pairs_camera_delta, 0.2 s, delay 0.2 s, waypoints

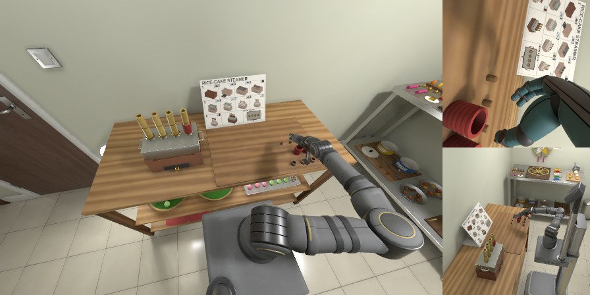R 420 -34 804, 52 6 85, -67 -58 45, 50, tips 12 8 105, 20 70 105, 5 70 105. Base. Camera 710, 0 -62 -78

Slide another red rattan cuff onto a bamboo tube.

position x=+20 y=+17 z=+6 rotation rx=+0.0 ry=+2.0 rz=+1.8 grip=+1 thumb thumb_x=+0 thumb_y=-1 thumb_z=+0 index index_x=+0 index_y=+0 index_z=+0 middle middle_x=+0 middle_y=+0 middle_z=+0 | base forward=+0 left=+0 turn_left=+0.0
